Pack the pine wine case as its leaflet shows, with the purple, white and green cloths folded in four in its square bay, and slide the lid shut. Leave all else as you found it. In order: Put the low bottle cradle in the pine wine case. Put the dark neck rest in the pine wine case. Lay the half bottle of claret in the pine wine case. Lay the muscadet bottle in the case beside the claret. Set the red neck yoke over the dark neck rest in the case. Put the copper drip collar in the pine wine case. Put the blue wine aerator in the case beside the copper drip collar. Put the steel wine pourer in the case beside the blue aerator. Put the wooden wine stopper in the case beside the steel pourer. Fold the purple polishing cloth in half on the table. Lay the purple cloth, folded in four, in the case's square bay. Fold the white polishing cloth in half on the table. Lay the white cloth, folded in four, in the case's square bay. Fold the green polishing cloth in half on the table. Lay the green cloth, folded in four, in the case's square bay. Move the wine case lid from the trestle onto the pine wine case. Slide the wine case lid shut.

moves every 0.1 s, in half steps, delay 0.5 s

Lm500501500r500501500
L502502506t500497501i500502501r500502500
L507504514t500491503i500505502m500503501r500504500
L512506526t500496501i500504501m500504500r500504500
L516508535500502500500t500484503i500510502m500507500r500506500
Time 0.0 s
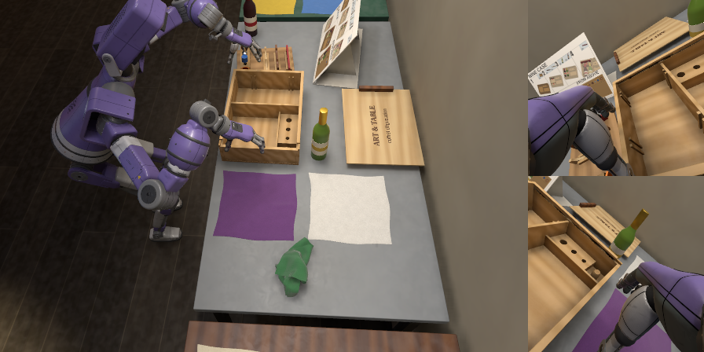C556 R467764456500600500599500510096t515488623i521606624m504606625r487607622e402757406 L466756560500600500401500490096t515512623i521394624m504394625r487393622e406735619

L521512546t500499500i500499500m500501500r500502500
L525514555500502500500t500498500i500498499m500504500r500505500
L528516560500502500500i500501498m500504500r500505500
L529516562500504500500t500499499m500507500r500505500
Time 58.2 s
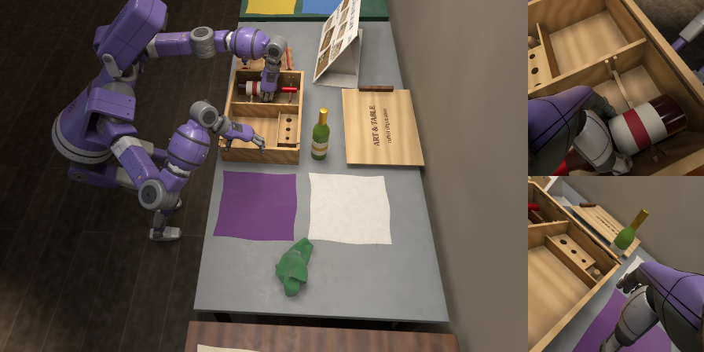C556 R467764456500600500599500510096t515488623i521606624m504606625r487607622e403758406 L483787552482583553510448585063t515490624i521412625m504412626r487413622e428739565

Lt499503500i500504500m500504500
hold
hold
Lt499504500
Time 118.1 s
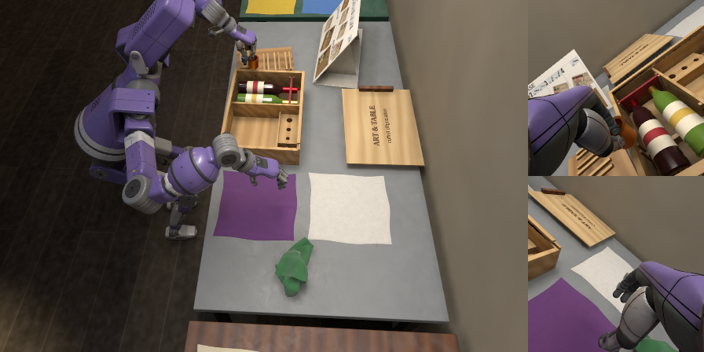C556 R488756413500600500599500510059t515509624i521584625m504584625r488585622e398739395 L471757560507600499401507513000t515460624i516446625m506455563r490457556e415726630

L527502422e548490432
L527500422499502498500e542492433
L526500420499504498500e539492428
L526500420e535494426
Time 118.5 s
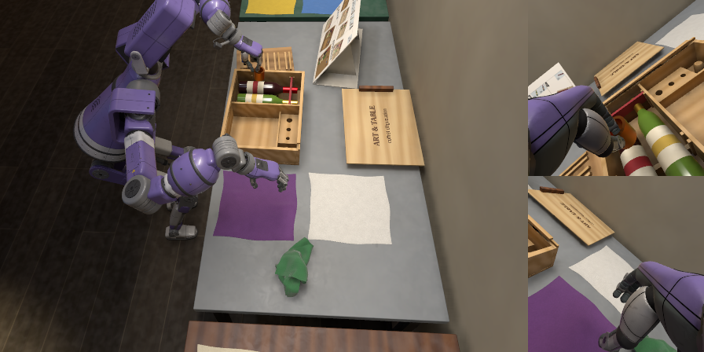C556 R488755413500600500599500510059t515509624i521584625m504584625r488585622e398740395 L477757542507600499401507515000t515460624i516446625m506455563r490457556e428722617

L526500420499504498500e531496424
L527500422e524496428
L527500422499504498500
L526500420
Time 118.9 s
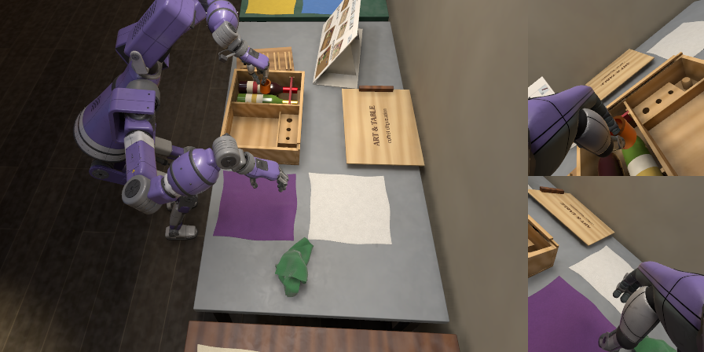C556 R488755413500600500599500510059t515509624i521584625m504584625r488585622e398739395 L483758525507600499402507517000t515460624i516446625m506455563r490457556e438719602

L526500420500502500500
L526500420500504500500
L527500422499504498500e505502420
L527500422e499502419
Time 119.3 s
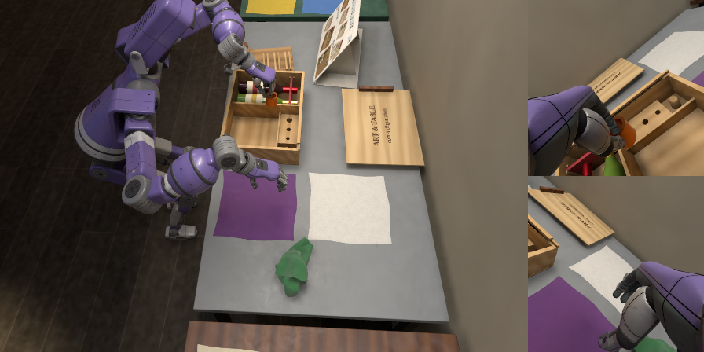C556 R488756413500600500599500510059t515509624i521584625m504584625r488585622e398740395 L489758508507600499402507520000t515460624i516446625m506455563r490457556e444719585

L524512428499502498500e498512425
L521534438e499524433
L514550457499502498500e499526460
L507554481
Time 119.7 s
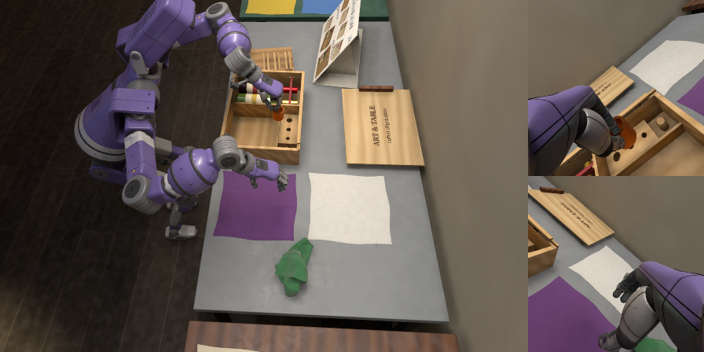C556 R488755413500600500599500510059t515509624i521584625m504584625r488585622e398740395 L496758488506600499403506523000t515460624i516446625m506455562r490457556e446720566

L502548496
L499538503
L498524501
hold
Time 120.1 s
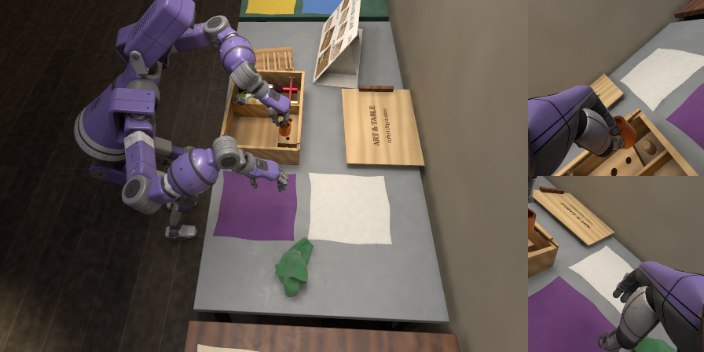C556 R488756413500600500599500510059t515509624i521584625m504584625r488585622e398740395 L500763475506600498403506524000t515460624i516446625m506455562r490457556e446724552

hold
L501500502
hold
hold
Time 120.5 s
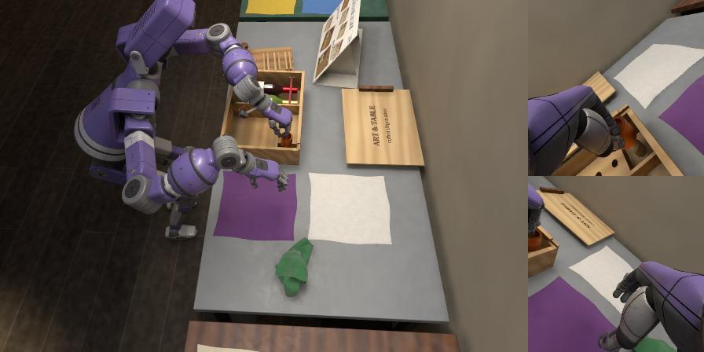C556 R488755413500600500599500510059t515509624i521584625m504584625r488585622e398740395 L500773474507600498403507524000t515460624i516446625m506455562r490457556e447728552

L500502500
L502506499
L503512501
L501516502
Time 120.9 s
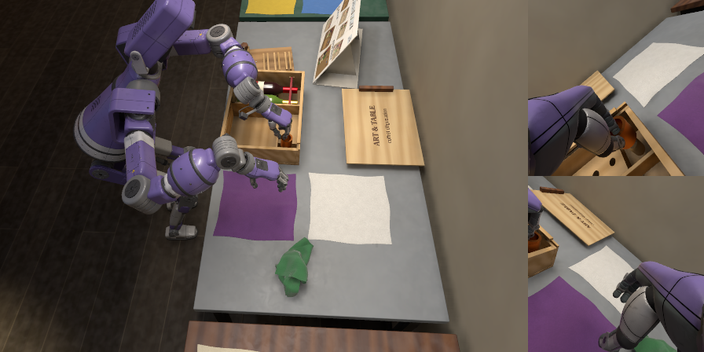C556 R488755413500600500599500510059t515509624i521584625m504584625r488585622e398740395 L500773474507600498403507524000t515460624i516446625m506455562r490457556e447728553

L501520502
L501522502
L500524500
L500524500
L499524498e503524501
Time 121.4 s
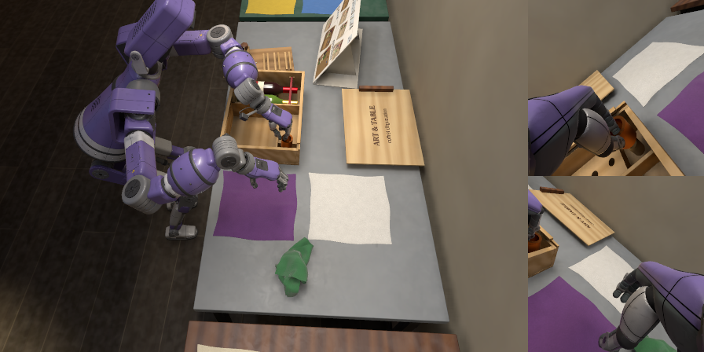C556 R488755413500600500599500510059t515509624i521584625m504584625r488585622e398740395 L501775474507600498403507524000t515460624i516446625m506455562r490457556e447730553

L500522500e503526501
L500522500e503522498
L500518500
L500514500
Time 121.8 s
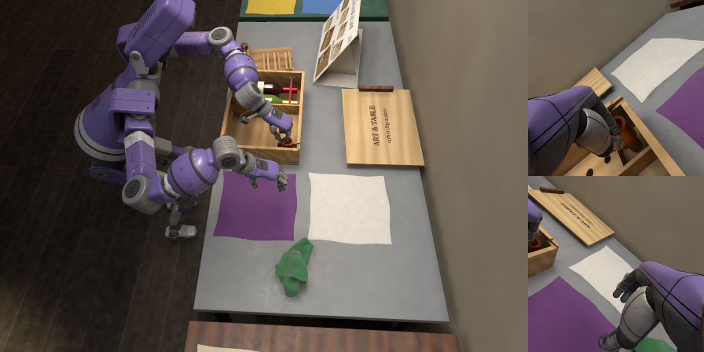C556 R488755413500600500599500510059t515509624i521584625m504584625r488585622e398740395 L501781474507600498403507524000t515460624i516446625m506455562r490457556e448733553

L502506499
hold
hold
hold
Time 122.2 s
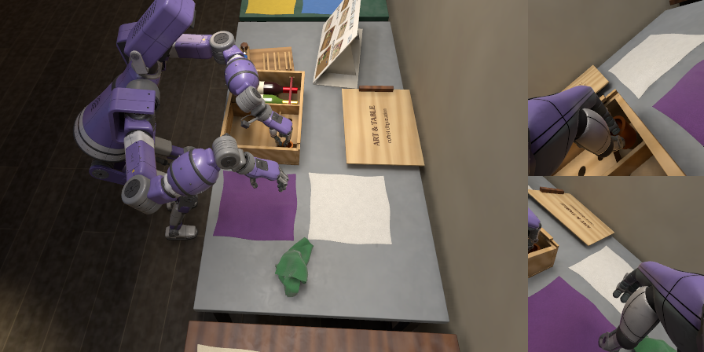C556 R488756413500600500599500510059t515509624i521584625m504584625r488585622e398740395 L501785474507600498403507524000t515460624i516446625m506455562r490457556e448737553

Lt501494498i501507498
Lt501500500i500501500
Lt500501500i500499500
Lt500502500i500499500
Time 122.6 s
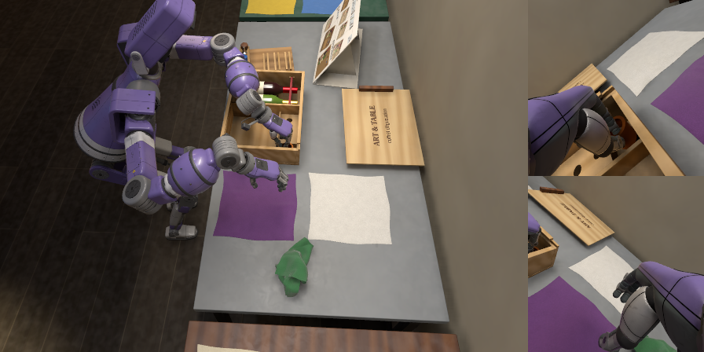C556 R488755413500600500599500510059t515509624i521584625m504584625r488585622e398740395 L501786474507600498403507524000t515460624i516446625m506455562r490457556e448738553

Lt500502500i500498500
Lt500503500i500497500
Lm500500501r500500501
Lt500503500i499497500m500501505r500502504
Lm500501504r500501505
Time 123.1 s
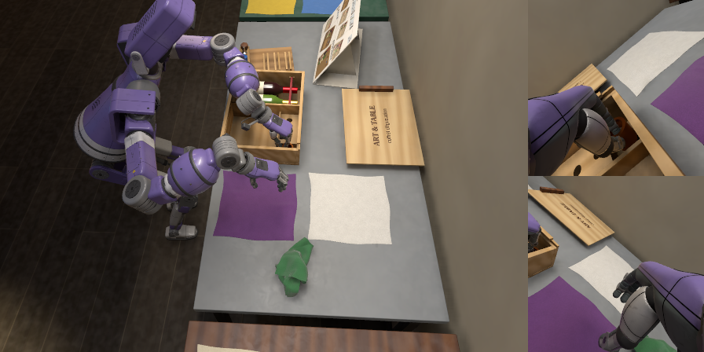C556 R488755413500600500599500510059t515509624i521584625m504584625r488585622e398740395 L501786474507600498403507524000t515462624i516444626m506455562r490457556e448738553

Lt500502500m500501507r500501505
Li500499500r500501505
Lm500500505r500501504
Lt500502501r500501503
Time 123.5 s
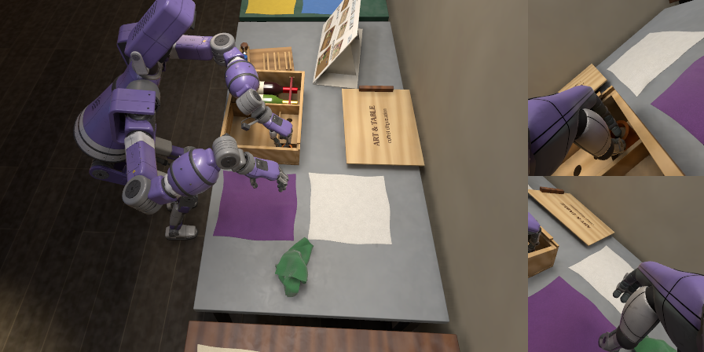C556 R488755413500600500599500510059t515509624i521584625m504584625r488585622e398740395 L501786474507600498403507524002t515465624i516441626m506455564r490457557e448738553

Lm500500502
hold
L498494501
L498482501
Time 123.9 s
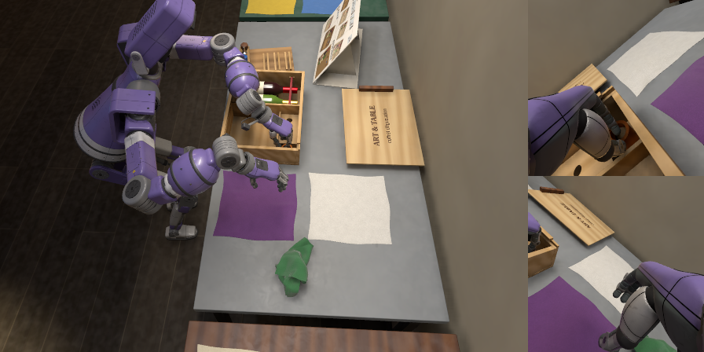C556 R488755413500600500599500510059t515509624i521584625m504584625r488585622e398740395 L501786474507600498403507524003t515466624i516439626m507456571r490459563e448738553

L498466501t501502500
L497450502m500500501r500500501
L494436506t500502500i499498500
L491420511i500498500r500500501e497452509
L485418524500498500500t500503500i500496500
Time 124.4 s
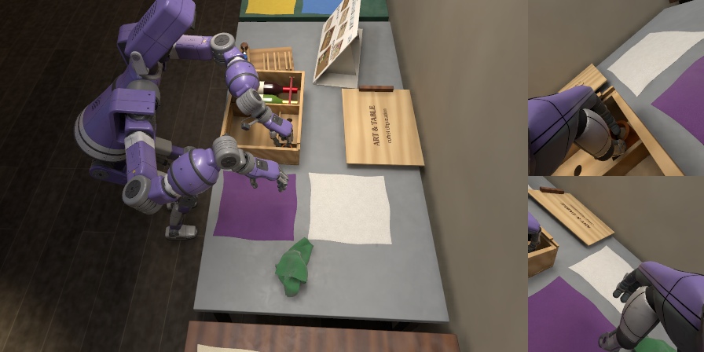C556 R488756413500600500599500510059t515509624i521584625m504584625r488585622e398740395 L501785474507600498403507524004t515467625i516439626m507457573r490460565e448737553

L479432545500496500500m500500501
L477454566500494500500t500503500i500497500e497460564
L476478579501492502500e496472577
L474492587501490502500t500502500i500498500e495486583
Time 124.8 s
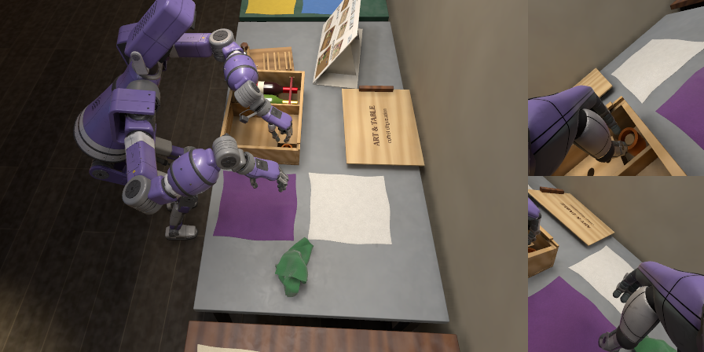C556 R488755413500600500599500510059t515509624i521584625m504584625r488585622e398740395 L500773475507600498403507524006t515469625i515438626m507457573r490460565e448730554

L475500589501490502500e492494582
L477500588501490502500t500502500i499498500e488498583
L476502590501490502500e483500583
L475502589501490502500t500502500i500498500e479502581
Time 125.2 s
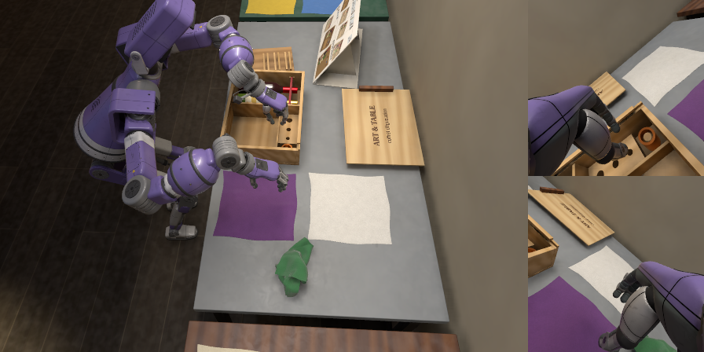C556 R488755413500600500599500510059t515509624i521584625m504584625r488585622e398740395 L495760486508600498403508521011t515472625i516435626m507456574r490460566e447722568

L473500590501490502500i500498500e473500583
L475500589500490500500t500502500i500497500e470502578
L475500589501490502500t500502500i500498500e466504575
L476500586501492502500t500503500i500498500e461502572
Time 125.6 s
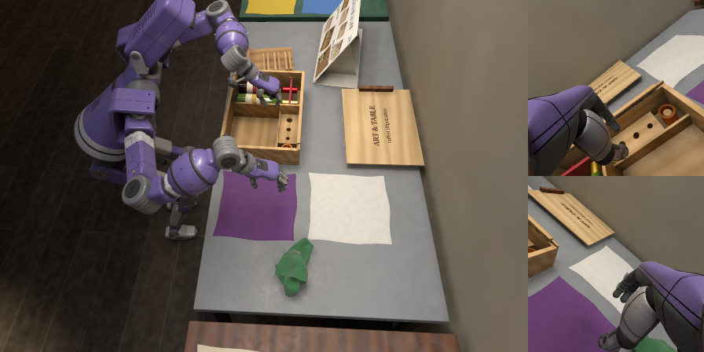C556 R488756413500600500599500510059t515509624i521584625m504584625r488585622e398740395 L489760508507600499401508513014t515474625i515433626m507456574r490460566e445721586

L477500588501492502500t500502500
L477500588501490502500t500502500i500498500
L476500586500490500500
L476500586500490500500t500502500i499498500
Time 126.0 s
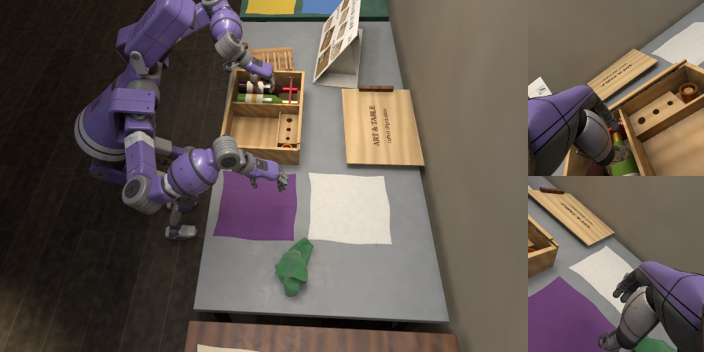C556 R488755413500600500599500510059t515509624i521584625m504584625r488585622e398740395 L484760525508600499401508506017t515475625i515431626m507456574r490460566e438722603

L474500587501490502500e439508560
L474498587501492502500t500502500i500498500
L476498586501492502500
L475500589501490502500t500502500i500498500
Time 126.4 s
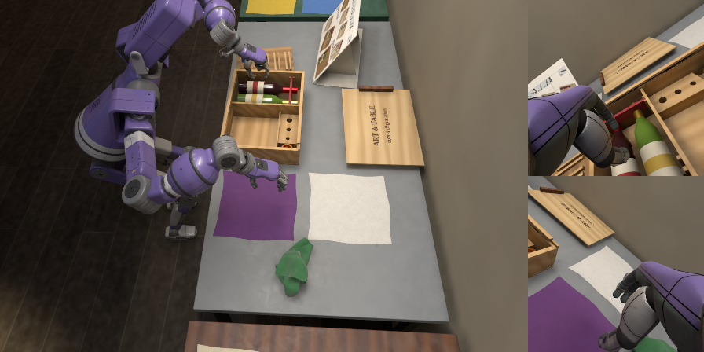C556 R488756413500600500599500510059t515509624i521584625m504584625r488585622e398740395 L478760547508600500400508498020t515478625i515428626m507456574r490460566e428724619

L476500586500490500500
L477502588500490500500t501502500i500498500
L476504586500490500500
L476520579501492502500t500502500
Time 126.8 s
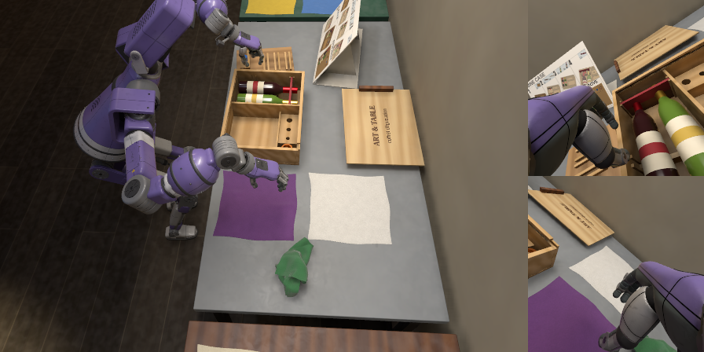C556 R488755413500600500599500510059t515509624i521584625m504584625r488585622e398739395 L473759564508600500401508493023t515479624i515427626m507456574r490460566e413727632

L477542566501494502500
L480558549t500501500
L485560532
L491552518
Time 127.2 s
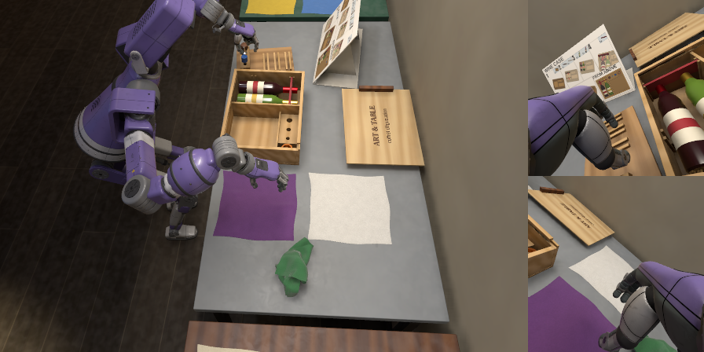C556 R488755413500600500599500510059t515509624i521584625m504584625r488585622e398739395 L468760583507600501401507485026t515481624i515425626m507456574r490460566e396732641

L494540509
L496524505
hold
L500502500
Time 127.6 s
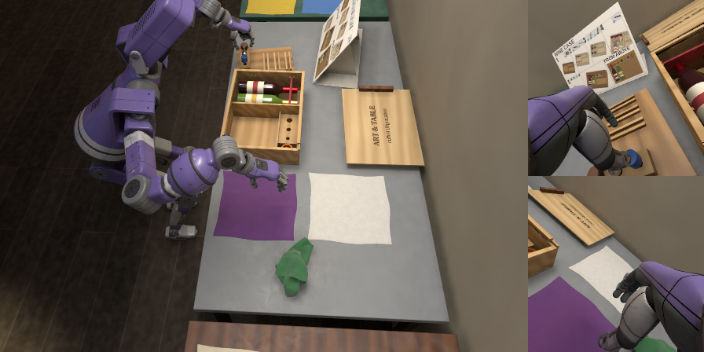C556 R488755413500600500599500510059t515509624i521584625m504584625r488585622e398739395 L463769596507600501402507481027t515482624i515424626m507456574r490460566e382738645

hold
hold
L500514500t500499500i500501500
L500528500i500502500
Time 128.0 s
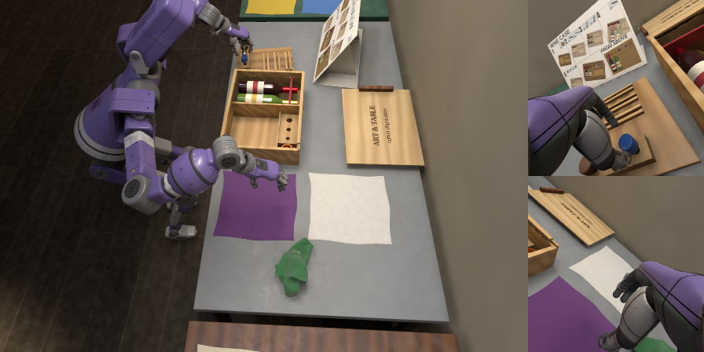C556 R488755413500600500599500510059t515509624i521584625m504584625r488585622e398739395 L462777598507600501402507481027t515482624i515424626m507456574r490460566e379740645

L500534500t500498500
L500534500t500499500
L500520500
hold
hold
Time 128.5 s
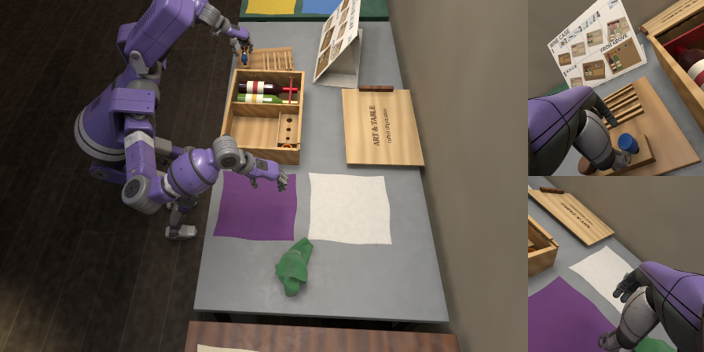C556 R488755413500600500599500510059t515509624i521584625m504584625r488585622e398739395 L462780598507600501402507481026t515482624i515425626m507456574r490460566e379740645

hold
Lt500495500i500506500
hold
Lt500495500i500507500
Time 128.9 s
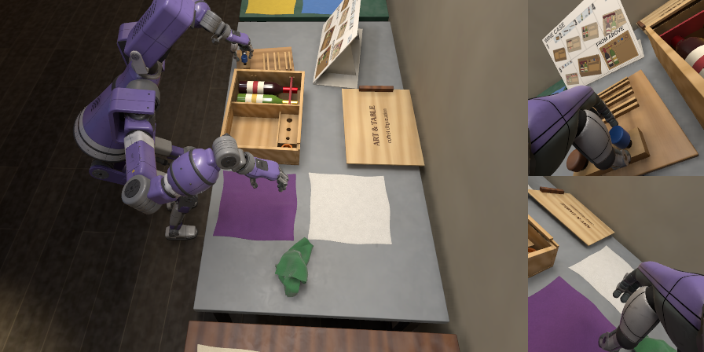C556 R488755413500600500599500510059t515509624i521584625m504584625r488585622e398739395 L462784598507600501402507481025t515481624i515426626m507456574r490460566e379741645

Lt500495500i500507500
Lt500496500i500506500
Lt499495500i500507500
Lt500497499i501505498
Lt501490497i502511496m500500498r500500498
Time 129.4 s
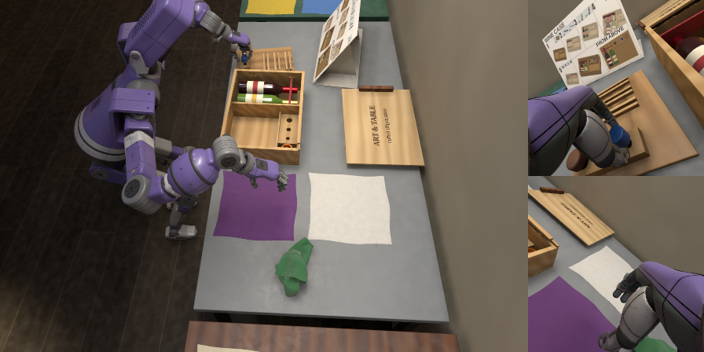C556 R488755413500600500599500510059t515509624i521584625m504584625r488585622e398739395 L462784598507600501402507481018t515477625i515432626m507456574r490460566e379741645

Lt502483495i503517494m500500497r500500497
Lt502481495
Lm500500497r500500497
Lm500500497r500500497
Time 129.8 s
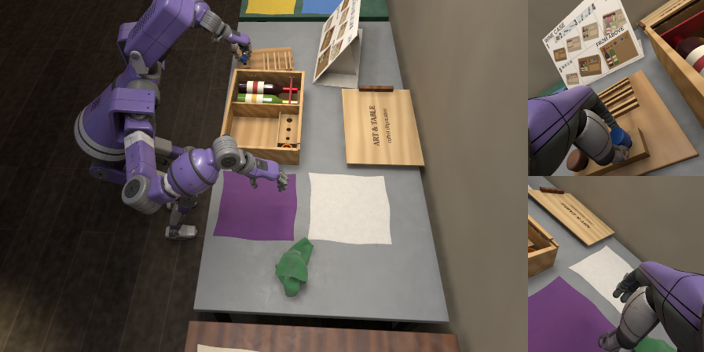C556 R488755413500600500599500510059t515509624i521584625m504584625r488585622e398739395 L462784598507600501402507481014t515475625i515436626m507456574r490460566e379741645

Lt502483495i503517494m500500497
Lm500500497r500500497
hold
L500494500m500500497r500499497
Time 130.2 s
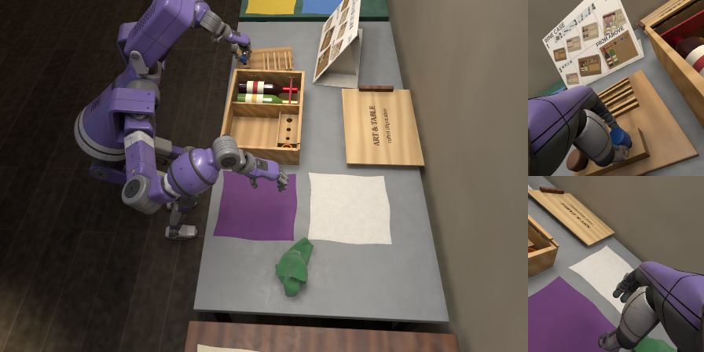C556 R488755413500600500599500510059t515509624i521584625m504584625r488585622e398739395 L462784598507600501402507481012t515474624i516437625m507456571r490460563e379741645

L500484500
L500470500i501517494m500500497r500499498
L500456500
L503444501
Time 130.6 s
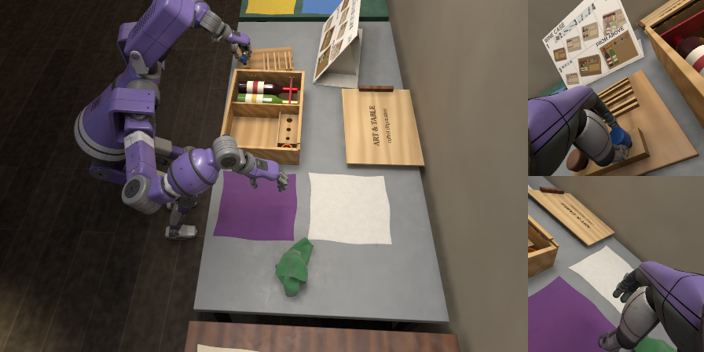C556 R488755413500600500599500510059t515509624i521584625m504584625r488585622e398739395 L462784598507600501402507481012t515473624i517437625m507456568r490460559e379741645

Re500502500 L506432501m500499498r500498499e512480497
L507424500e518474495
L508424497
L514430486500498500500
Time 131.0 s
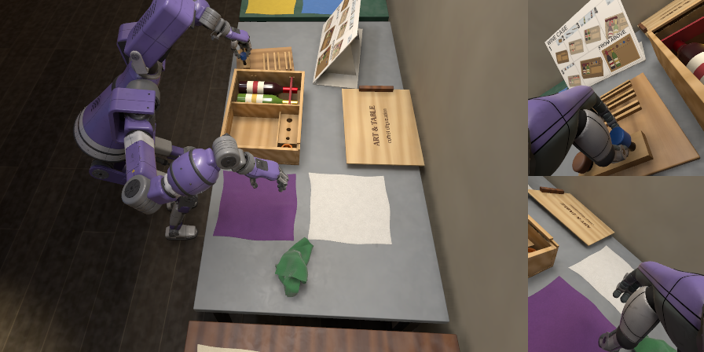C556 R488755413500600500599500510059t515509624i521584625m504584625r488585622e398739395 L462778598507600501402507481012t515474624i515437625m507456565r490458557e379740645

L521440467500496500500
L525460447500494500500
L528482433500494500500
L527496429500494500500
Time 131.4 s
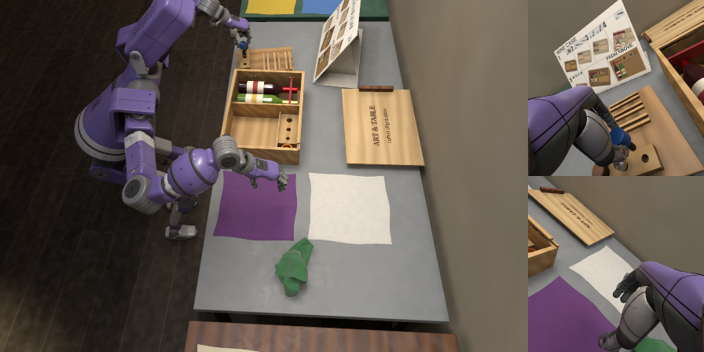C556 R488755413500600500599500510059t515509624i521584625m504584625r488585622e398740395 L463762598507600501402507481013t515474624i515437625m507455563r490457556e383736644

L527500429500494500500e573470461
L527500429500494500500
L528500426500494500500
L529502425499494498500
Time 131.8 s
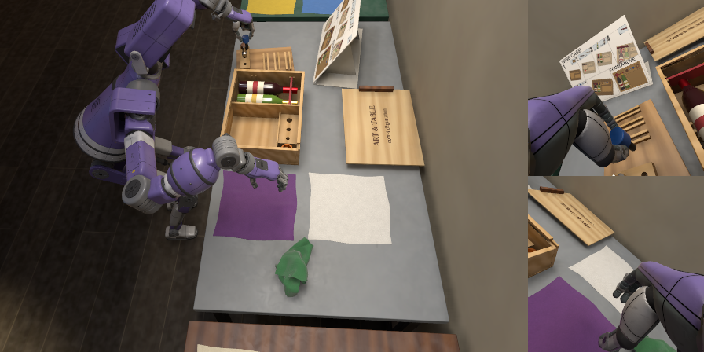C556 R488755413500600500599500510059t515509624i521584625m504584625r488585622e398740395 L469753586507600501403507477013t515474624i515437625m507455563r490457555e398729640

L527502429499494498500
L526502427500492500500e562480437
L527502425500492500500e557476433
L528500426502494499500
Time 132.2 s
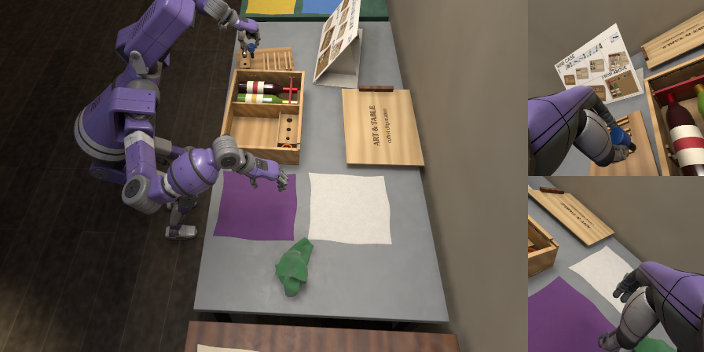C556 R488755413500600500599500510059t515509624i521584625m504584625r488585622e398740395 L474753572506600502404507473013t515474624i515437625m507455563r490457555e414724630

L526500427501494497500
L527500429499494498500
L528500426500494500500
L528502426500494500500e534486422
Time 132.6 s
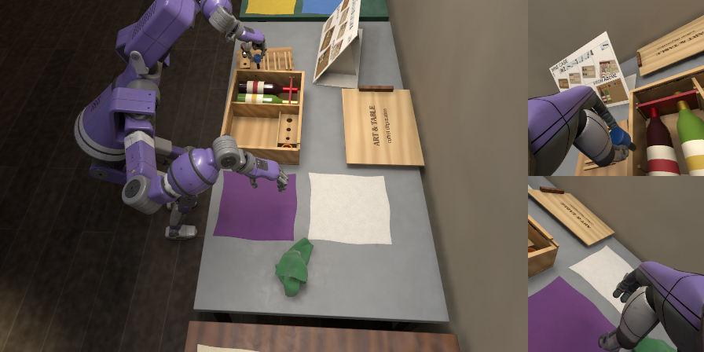C556 R488756413500600500599500510059t515509624i521584625m504584625r488585622e398740395 L480754556506600502406507468013t515474624i515437625m507455563r490457555e427720617

L526502427499494498500
L526500427499494498500
L527500429500494500500
L527500429500494500500
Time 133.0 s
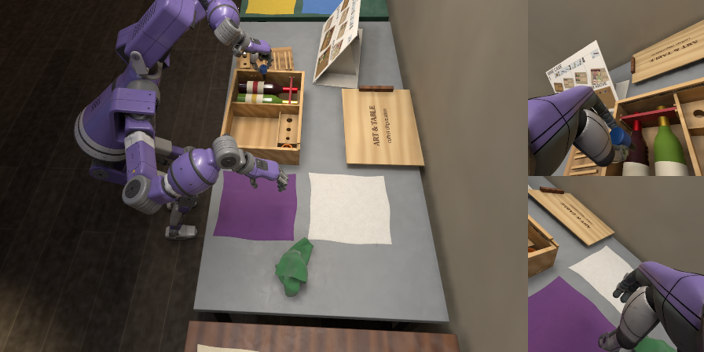C556 R488755413500600500599500510059t515509624i521584625m504584625r488585622e398740395 L486753540506600503407507463013t515474624i515437625m507455563r490457555e438717601

L526502427499494498500
L526502427499494498500e506498419
L526500427499494498500e502496412
L526498427499494498500
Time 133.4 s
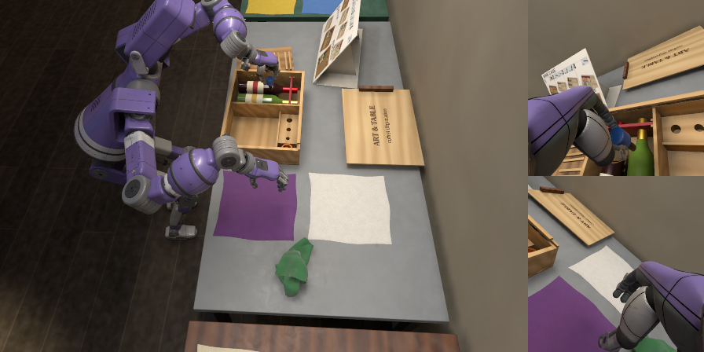C556 R488755413500600500599500510059t515509624i521584625m504584625r488585622e398740395 L492754524506600503409507459013t515474624i515437625m507455563r490457555e443716584

L528500426500494500500
L527506429500494500500
L525512433501494497500
L518512452
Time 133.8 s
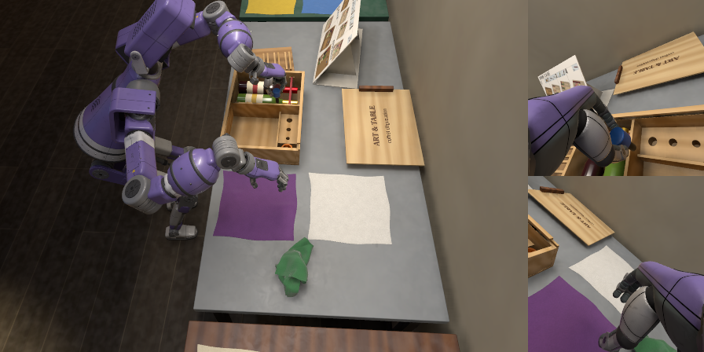C556 R488755413500600500599500510059t515509624i521584625m504584625r488585622e398740395 L498754508506600503411507454013t515474624i515437625m507455563r490457555e445716565

L508506480499498498500
hold
L501500502
hold
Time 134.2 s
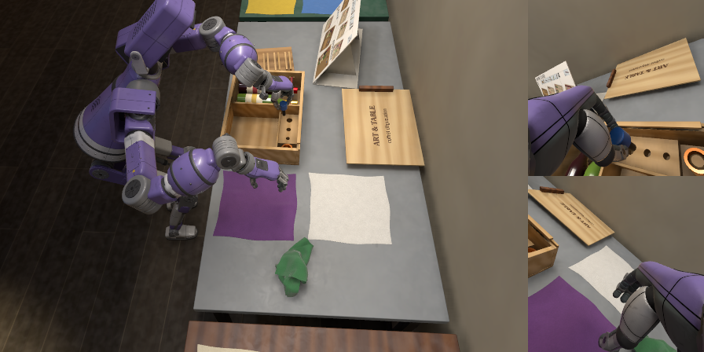C556 R488755413500600500599500510059t515509624i521584625m504584625r488585622e398740395 L504755492505600504414507450013t515474624i515437625m507455563r490457555e442719543

hold
hold
hold
L501500504 B500499500
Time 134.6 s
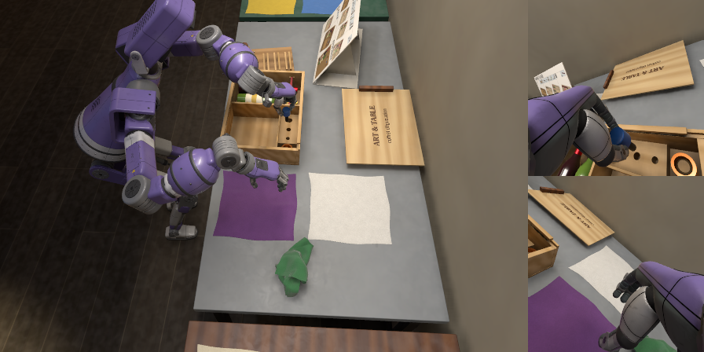C556 R488755413500600500599500510059t515509624i521584625m504584625r488585622e398740395 L505756490506600503414507449013t515474624i515437625m507455563r490457555e441720539

L500500507 B500497500
L498500511 B500494500
L497500514 B500492500
L498500518 B500490500
L498500523 B500489500
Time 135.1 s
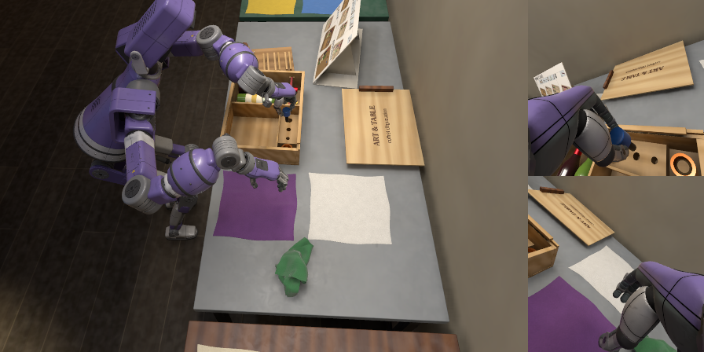C556 R488755413500600500599500510059t515509624i521584625m504584625r488585622e398740395 L505756489506600503414507449013t515474624i515437625m507455563r490457555e441720540

L498500526e506488530 B500487500
L498500526e504488531 B500486500
L497498528e507494532 B500485500
L498500530 B500485500
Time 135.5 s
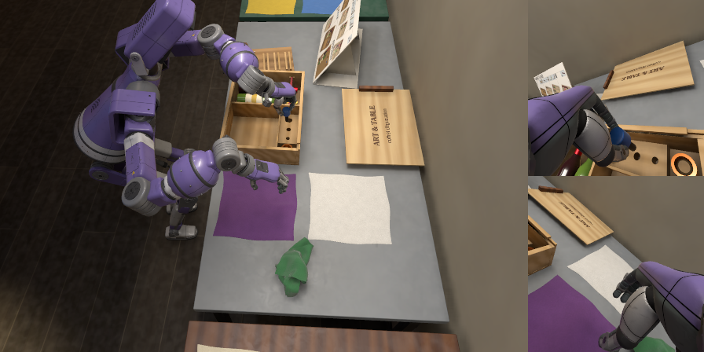C556 R488755410500600500599500510059t515509624i521584625m504584625r488585622e399740392 L505756489506600503414507449013t515474624i515437625m507455563r490457555e443720541

L498500533 B500485500
L496500529 B500485500
L496500529 B500485500
L498500526 B500486500
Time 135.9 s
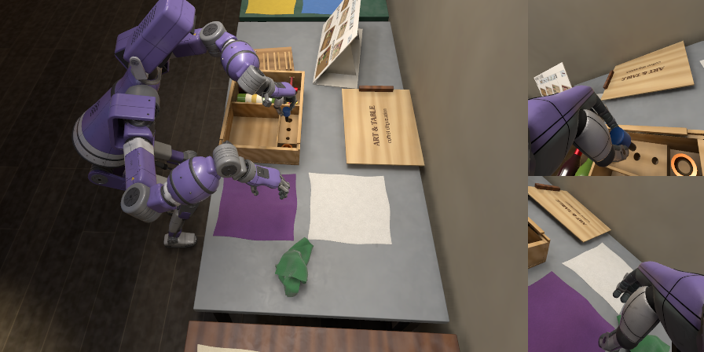C556 R489756403500600500599500510059t515509624i521584625m504584625r488585622e399740386 L505756489506600503414507449013t515474624i515437625m507455563r490457555e445718542

L499500524 B500487501
L498500523 B500489501
L497500521 B500491500
L498500516 B500492499
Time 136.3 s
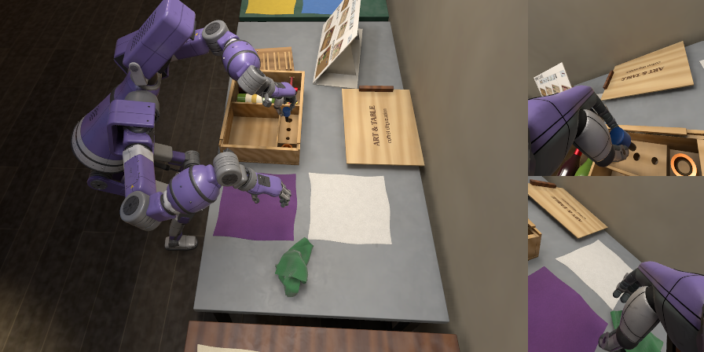C556 R489755397500600500599500510059t515509624i521584625m504584625r488585622e400740379 L505756489506600503414507449013t515474624i515437625m507455563r490457555e447718543

L499500510 B500494500
L498500504 B500497500
hold
hold
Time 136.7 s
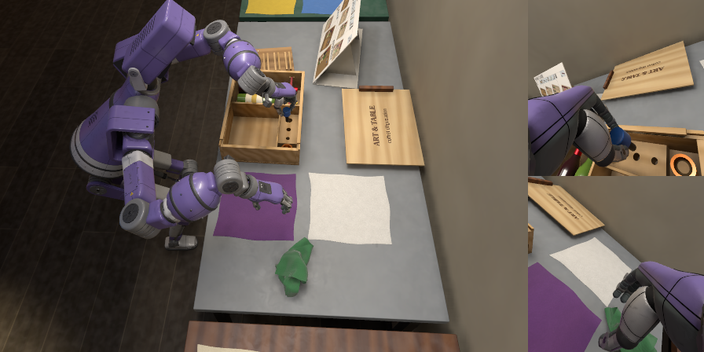C556 R490756392500600500599500510059t515509624i521584625m504584625r488585622e401740374 L505756489506600503414507449013t515474624i515437625m507455563r490457555e448718543

L501500502
hold
hold
L500502500
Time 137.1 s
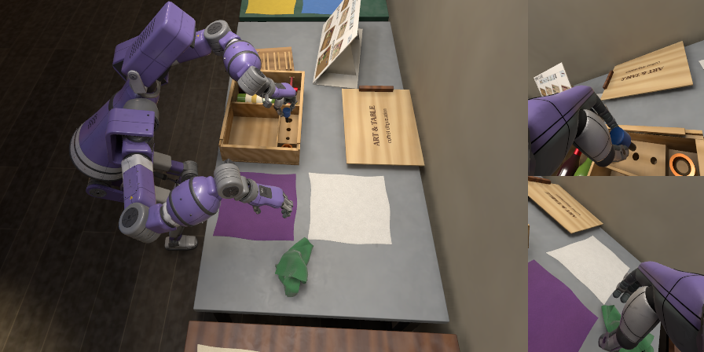C556 R490756390500600500599500510059t515509624i521584625m504584625r488585622e401740372 L505756489506600503414507449013t515474624i515437625m507455563r490457555e448718543

L501512497
L504524495
L504538492
L506550491
L504556492
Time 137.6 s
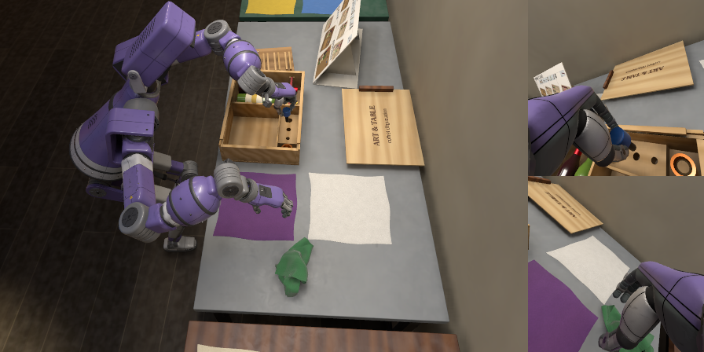C556 R490755390500600500599500510059t515509624i521584625m504584625r488585622e401740372 L505756489506600503414507449013t515474624i515437625m507455563r490457555e448718543

L502552499
L500544500
L500532500e503512501
L500516500e502504496
